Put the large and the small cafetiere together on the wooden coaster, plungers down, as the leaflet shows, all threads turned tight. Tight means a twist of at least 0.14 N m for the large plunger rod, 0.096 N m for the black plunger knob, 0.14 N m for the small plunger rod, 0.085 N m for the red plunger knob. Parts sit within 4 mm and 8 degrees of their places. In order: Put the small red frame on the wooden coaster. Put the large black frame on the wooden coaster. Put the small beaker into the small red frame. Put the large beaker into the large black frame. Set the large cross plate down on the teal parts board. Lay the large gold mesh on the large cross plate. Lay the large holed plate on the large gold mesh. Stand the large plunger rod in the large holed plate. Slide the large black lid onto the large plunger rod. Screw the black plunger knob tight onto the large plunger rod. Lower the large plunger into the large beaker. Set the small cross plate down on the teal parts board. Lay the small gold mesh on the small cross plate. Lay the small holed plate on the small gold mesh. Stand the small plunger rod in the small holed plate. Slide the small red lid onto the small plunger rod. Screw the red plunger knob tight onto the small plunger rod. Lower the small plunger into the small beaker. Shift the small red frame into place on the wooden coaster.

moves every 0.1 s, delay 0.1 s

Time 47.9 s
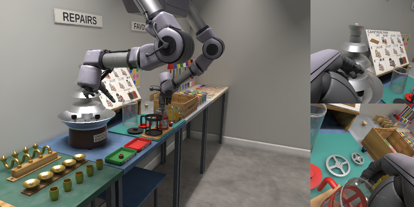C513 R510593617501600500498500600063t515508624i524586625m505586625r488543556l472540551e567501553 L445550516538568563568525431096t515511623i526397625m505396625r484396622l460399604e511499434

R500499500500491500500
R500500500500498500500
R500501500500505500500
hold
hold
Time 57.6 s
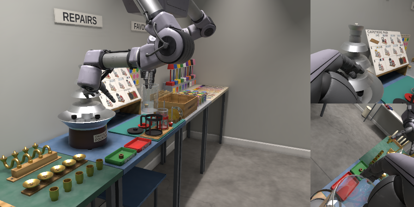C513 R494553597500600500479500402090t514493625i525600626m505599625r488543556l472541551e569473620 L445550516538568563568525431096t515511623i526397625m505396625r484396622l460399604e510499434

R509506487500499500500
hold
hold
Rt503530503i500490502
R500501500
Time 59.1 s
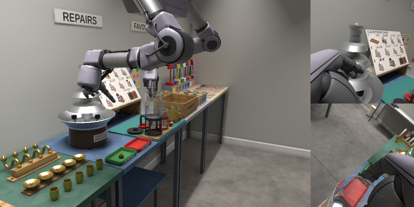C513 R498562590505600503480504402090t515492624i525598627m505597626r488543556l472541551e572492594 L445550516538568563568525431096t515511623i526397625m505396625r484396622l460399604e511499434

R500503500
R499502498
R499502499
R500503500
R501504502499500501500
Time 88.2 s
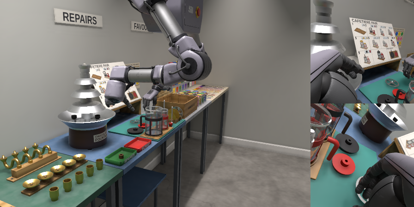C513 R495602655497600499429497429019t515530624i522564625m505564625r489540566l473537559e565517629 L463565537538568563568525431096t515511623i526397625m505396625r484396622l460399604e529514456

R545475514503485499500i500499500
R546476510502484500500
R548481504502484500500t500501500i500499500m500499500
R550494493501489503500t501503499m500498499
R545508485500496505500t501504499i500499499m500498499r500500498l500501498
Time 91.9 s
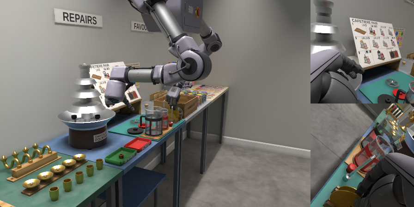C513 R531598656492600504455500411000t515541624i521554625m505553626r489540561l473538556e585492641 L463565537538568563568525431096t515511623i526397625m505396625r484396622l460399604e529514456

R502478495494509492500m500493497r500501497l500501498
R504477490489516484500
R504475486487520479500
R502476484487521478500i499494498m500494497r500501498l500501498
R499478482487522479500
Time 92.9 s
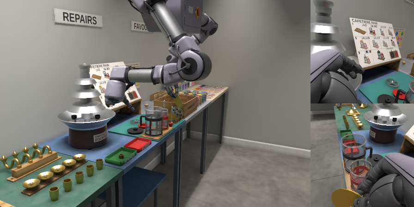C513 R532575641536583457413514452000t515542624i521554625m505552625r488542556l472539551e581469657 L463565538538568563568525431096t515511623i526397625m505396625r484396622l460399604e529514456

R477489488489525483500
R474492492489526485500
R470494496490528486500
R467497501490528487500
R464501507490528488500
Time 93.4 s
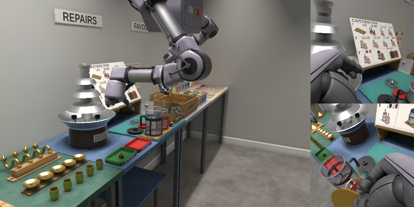C513 R518568634529559425407536492000t515542624i521554625m505552625r488543556l472540551e581475655 L463565537538568563568525431096t515511623i526397625m505396625r484396622l460399604e529514456

R462505512490529489500
R462509517490529489500
R464513521490528489500
R465518525490529487500
R469523528491528486500
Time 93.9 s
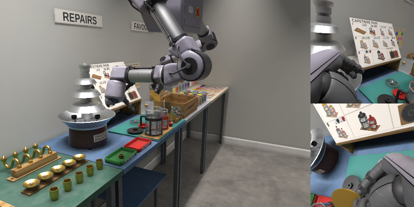C513 R497570641495539408423557529000t515542624i521554625m505552625r488543556l472540551e579494645 L463565538538568563568525431096t515511623i526397625m505396625r484396622l460399604e529514456

R475528529492527485500
R481532528491527483500
R487536527491526481500
R493538524492524481500
R499540521492523479500
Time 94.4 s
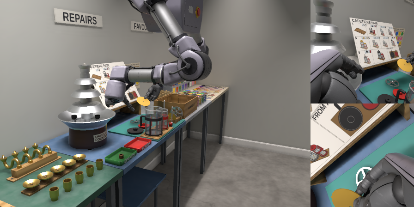C513 R483585657459529414464582545000t515542624i521554625m505552625r488543556l472540551e566512637 L463565537538568563568525431096t515511623i526397625m505396625r484396622l460399604e529514456

R504541517492523477500
R508541511492522476500
R510538507492519478500
R507524503495512486500
R503508502499504494500
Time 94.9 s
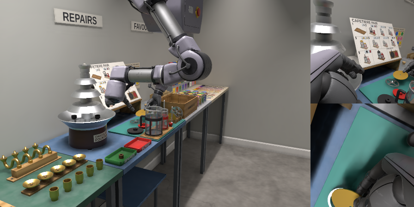C513 R484607665439536429516593533000t515542624i521554625m505552625r488543556l472540551e549521632 L463565537538568563568525431096t515511623i526397625m505396625r484396622l460399604e529514456

hold
hold
hold
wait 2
R500500501
hold
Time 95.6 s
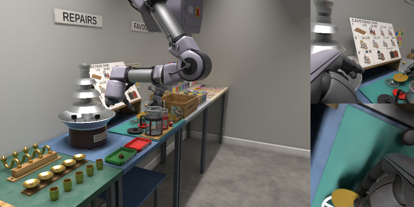C513 R485609666439538431522592532000t515542624i521554625m505552625r488543556l472540551e547521632 L463565537538568563568525431096t515511623i526397625m505396625r484396622l460399604e529514456

hold
hold
R494502493500500502500
R488505487500499504500
R485506483500499505500
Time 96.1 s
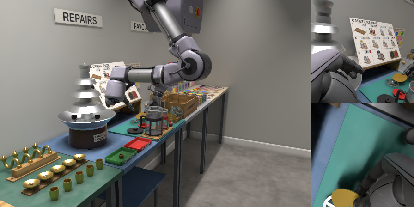C513 R483610664438537431520593532000t515542624i521554625m505552625r488543556l472540551e547522631 L463565538538568563568525431096t515511623i526397625m505396625r484396622l460399604e529514456

R485506484500499505500
R486506484500499505500
R486506485500499505500
R491506490
R497505497
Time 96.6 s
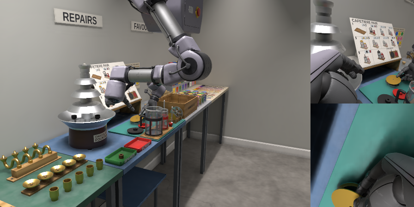C513 R475613656436532430511594532000t515542624i521554625m505552625r488543556l472540551e543525627 L463565537538568563568525431096t515511623i526397625m505396625r484396622l460399604e529514456

R500504500
R500504501
R501503501
hold
R500501500t501512495i499493497m500496498
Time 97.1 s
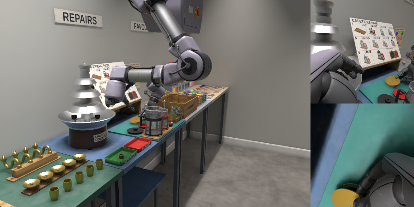C513 R475615656436532430511594532000t515541624i521554625m505552625r488543556l472540551e541525626 L463565538538568563568525431096t515511623i526397625m505396625r484396622l460399604e529514456

hold
R500501499
R501501498
R501501499
R501501500
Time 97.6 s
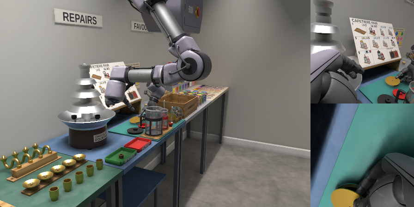C513 R475615656436532430511594533000t515541624i521554625m505551625r488543556l472540551e541525626 L463565538538568563568525431096t515511623i526397625m505396625r484396622l460399604e529514456

hold
R501502499
hold
hold
R499501499
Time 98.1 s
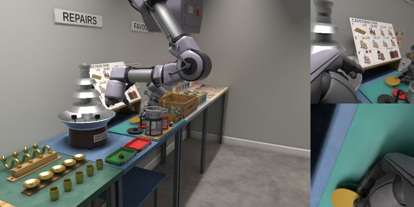C513 R475615656436532430511594533000t515541624i521554625m505551625r488543556l472540551e541525626 L463565538538568563568525431096t515511623i526397625m505396625r484396622l460399604e529514456

R498500499
hold
R499500498
R501500497
hold
R502500499
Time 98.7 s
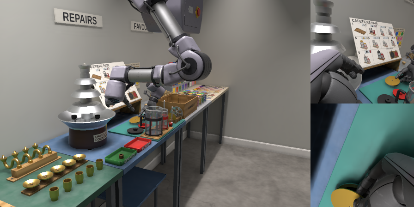C513 R475615655436532430511594533000t515541624i521554625m505552625r488543556l472540551e541526626 L463565538538568563568525431096t515511623i526397625m505396625r484396622l460399604e529514456

R502500500
R502500501
R501501502
R499500502
R498500502
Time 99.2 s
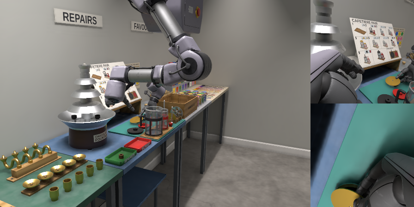C513 R475615655436532430511594532000t515541624i521554625m505551625r488543556l472540551e541525626 L463565537538568563568525431096t515511623i526397625m505396625r484396622l460399604e529514456

R498500501
R498501499
R500502498
R501502498
hold
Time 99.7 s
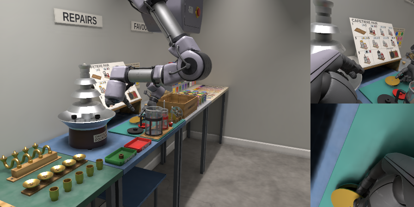C513 R475615656436532430511594533000t515541624i521554625m505551625r488543556l472540551e540525626 L463565538538568563568525431096t515511623i526397625m505396625r484396622l460399604e529514456

R501502498
hold
hold
R500501497
R499500496
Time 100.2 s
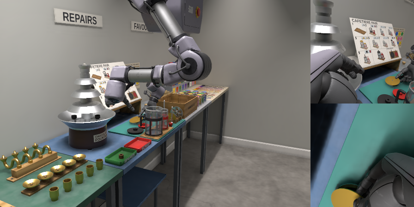C513 R475615656437532430511594533000t515541624i521554625m505551625r488543556l472540551e540525626 L463565538538568563568525431096t515511623i526397625m505396625r484396622l460399604e529514456

R499500496
R500500496
R502500498
R503501499
R503501501
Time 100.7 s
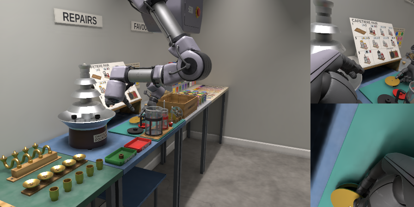C513 R475615655436532430511594533000t515541624i521554625m505552625r488543556l472540551e542526625 L463565538538568563568525431096t515511623i526397625m505396625r484396622l460399604e529514456

R502500503
R501500503
R499500503
R497500501
R497500500
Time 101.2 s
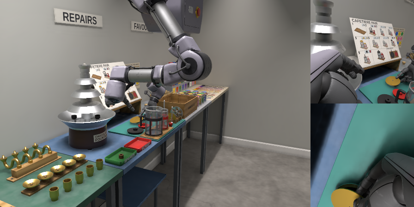C513 R475615656436532430511594532000t515541624i521554625m505551625r488543556l472540551e541525626 L463565537538568563568525431096t515511623i526397625m505396625r484396622l460399604e529514456

R498501498
R499501497
R500501498
R502502498
R502502499
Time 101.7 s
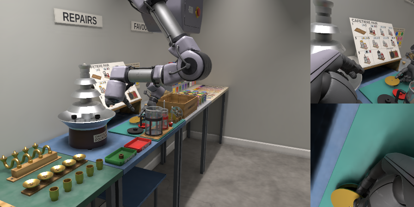C513 R474615655436532430511594533000t515541624i521554625m505551625r488543556l472540551e541526626 L463565538538568563568525431096t515511623i526397625m505396625r484396622l460399604e529514456

hold
hold
Rt500507498i500497499m500498499
Rt500501500i500499500m500499500
Rt500499500i500501500m500501500
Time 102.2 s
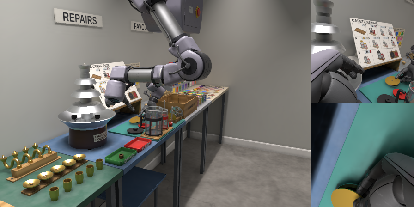C513 R474615655436532430511594533000t515540624i521554625m505551625r488543556l472540551e541525626 L463565538538568563568525431096t515511623i526397625m505396625r484396622l460399604e529514456

hold
Rt500500499i500501500m500502500
Rt500500499i500502500m500503500
Rt500499500i500503500m500505500
Rt500499500i500502500m500506501
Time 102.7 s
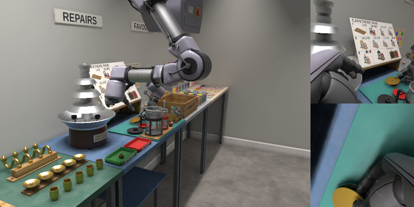C513 R474615655436532430511594533000t515538624i521556625m505550624r488543556l472540551e541525626 L463565538538568563568525431096t515511623i526397625m505396625r484396622l460399604e529514456

Rt500499500m500507501
Ri500499500m500508502
R502501499502500498500i500498500m500509502
R503500501506500495500m500510503
R506499504507500495500t500499500i500500499m500511503
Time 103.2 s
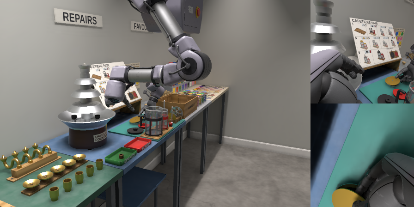C513 R475615655437536431514592536002t515537624i521556625m505552624r488543556l472540551e542526625 L463565538538568563568525431096t515511623i526397625m505396625r484396622l460399604e529514456

R509498508i500501500m500510502
R511491511t500498500i500503500m500510501r500499501l500499501
R511479512t500496500i500505501m500511500r500499505l500499504
R512474509502493503500t500496500m500503499l501497505
R515480504505481508500i500503500m500497499r500499505l501498506
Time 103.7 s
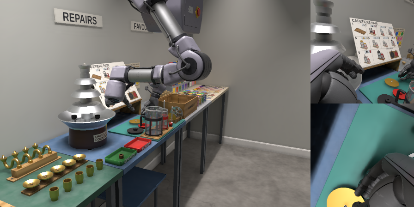C513 R480609660439542432516590541014t515534624i522560625m505567626r488542559l473539553e549524626 L463565537538568563568525431096t515511623i526397625m505396625r484396622l460399604e529514456

R518485502508473511500i500502500r500499505l500499505
R519486502509470513500t500499500
R519485502510470514500r500499503
R520485502510471514500m500499500r500499502l500500501
R520485503511471514500
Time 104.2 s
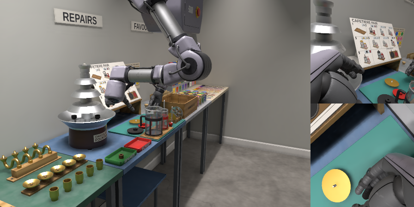C513 R491600661469545416473580553016t515532624i522562625m505563625r489540565l473538559e558518632 L463565537538568563568525431096t515511623i526397625m505396625r484396622l460399604e529514456

R519485504511471514500
R519485506511471513500
R519485506511470513500
R518486506511471514500
R518487505511472514500
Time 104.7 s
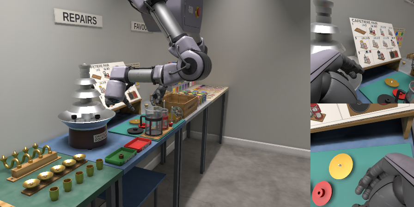C513 R502593663503560420429558541016t515532624i522562625m505562625r489540566l473537559e565510639 L463565538538568563568525431096t515511623i526397625m505396625r484396622l460399604e529514456

R519487505511471514500
R518489505511472513500
R517491505511472513500
R518492505511471514500
R519494504510471514500
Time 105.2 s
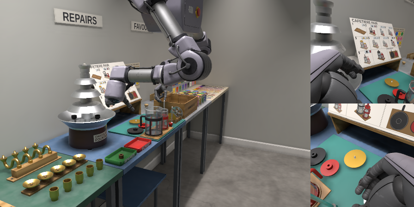C513 R513587666523579443405531504016t515532624i522562625m505562625r489540566l473537559e572501645 L463565537538568563568525431096t515511623i526397625m505396625r484396622l460399604e529514456

R519495504510471514500
R519498503510471514500
R520500503510471514500
R521503502509472515500
R522505501509472515500
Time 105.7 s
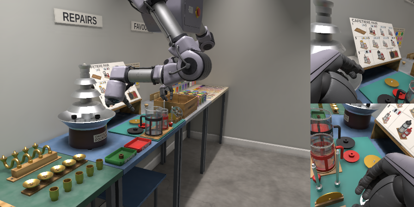C513 R524587669523594474411509456016t515532624i522562625m505562625r489540566l473537559e577492649 L463565537538568563568525431096t515511623i526397625m505396625r484396622l460399604e529514456

R523506501510472516500
R524507501510472516500
R525509500510473516500
R525509500510473516500
R519507500507480512500
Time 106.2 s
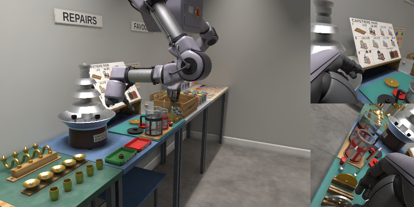C513 R536591670500600499443500418016t515532624i522562625m505562625r489540566l473537559e581485650 L463565537538568563568525431096t515511623i526397625m505396625r484396622l460399604e529514456

R509503500503490506500
R501500500501497501500
hold
R500500500
R500506500
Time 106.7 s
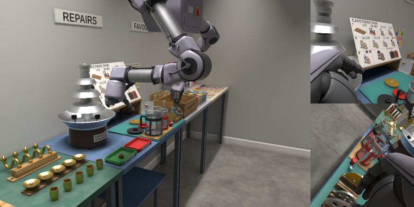C513 R539592670492600504455500411016t515532624i522562625m505562625r489540566l473537559e583483649 L463565538538568563568525431096t515511623i526397625m505396625r484396622l460399604e529514456

R499515501
R498521501
R498523500
R499518500
R499508500
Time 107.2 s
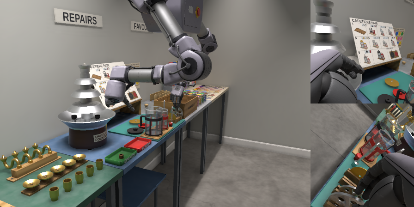C513 R539601671492600504455500411016t515531624i522562625m505562625r489540566l473537559e580495644 L463565537538568563568525431096t515511623i526397625m505396625r484396622l460399604e529514456

hold
hold
Rt500502500i500497500m500497500
Rt500504500i500495500m500495500
hold
Rt500504500i500495500m500495500
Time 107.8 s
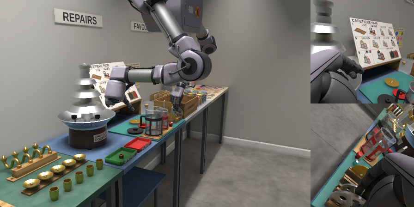C513 R538602671492600504455500411012t515533624i522560625m505560625r489540566l473537559e579497643 L463565537538568563568525431096t515511623i526397625m505396625r484396622l460399604e529514456

Rt500503500i500495500m500495500
Rt500503500i500495500m500495500
Rt500504500i500495500m500495500
hold
Rt500503499i500498499m500499499
